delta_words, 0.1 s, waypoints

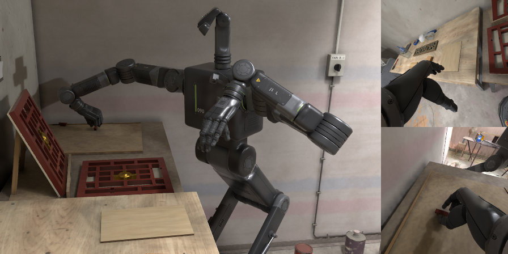R -453 611 1956, 0 90 44, 100 0 0, 11, tips 15 28 124, 15 64 125, 6 43 74, -10 41 66, -21 39 60. L 81 416 1182, 0 100 0, 70 0 72, 96, tips 15 12 123, 21 -106 124, 4 -106 125, -13 -107 122, -28 -104 102. Base. Camera 1497, 1 30 95, 100 -2 0

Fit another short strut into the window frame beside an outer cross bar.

R left 1 down 12 away 1 ccw 1 close 6t500504500i501493500m500500500l500500500 L left 1 tipaway 0 B500500500
